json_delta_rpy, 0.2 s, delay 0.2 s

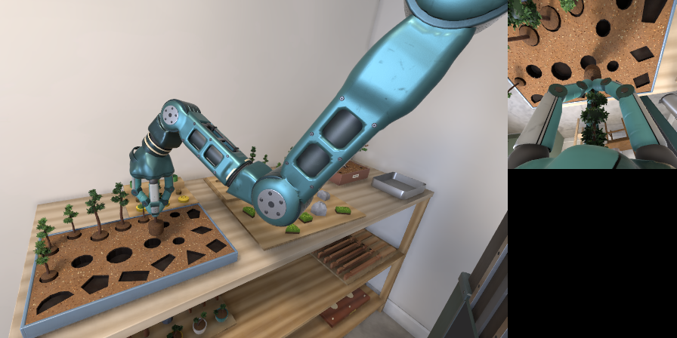R 545 35 140, -1 1 -100, -91 -41 1, 2, tips 0 -8 152, 7 4 152, -11 6 152. Base. Camera 94 365 477, 46 -81 -37, -84 -53 10

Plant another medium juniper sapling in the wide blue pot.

{"arm": {"position": {"x": 21.3, "y": 39.8, "z": -4.4}, "rotation": {"roll": 0.1, "pitch": -0.3, "yaw": 3.2}, "grip": 0.00, "index": {"index_x": -0.1, "index_y": 0.9, "index_z": -0.4}}}
